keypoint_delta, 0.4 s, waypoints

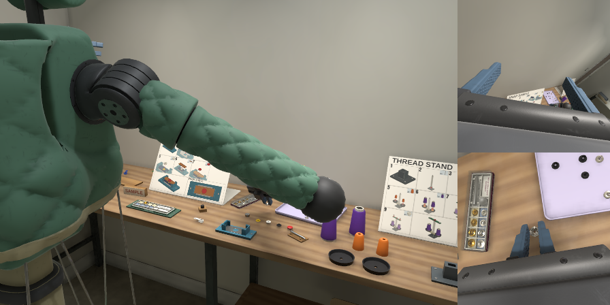R 159 651 1433, 30 83 47, 84 0 -54, 16. L -599 32 1768, 92 13 37, 39 -33 -86, 110. Base. Camera 711, 0 29 96, 100 1 0

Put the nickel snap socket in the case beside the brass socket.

R357481516497501496472501518 L500500500 B500500500
